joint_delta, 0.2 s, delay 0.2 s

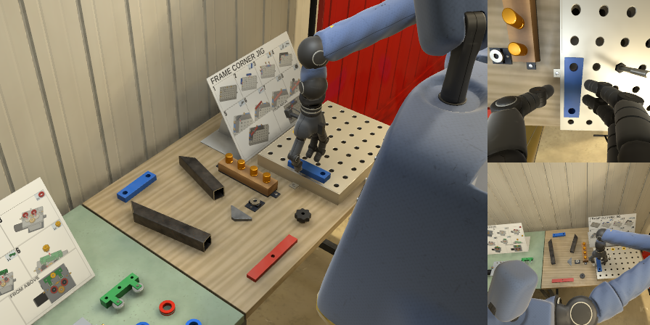R joints 99 64 -120 124 -69 -10 -122, 568 -401 94, 1 0 -100, -2 -100 0, 53, tips 0 -38 176, 15 37 178, -15 37 178. Torso joints 820. Base. Camera -214 821 1238, 50 -60 -63, -77 -64 0

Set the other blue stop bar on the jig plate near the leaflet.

R508414522453493541676503t500498500i500501500m500501500 T496
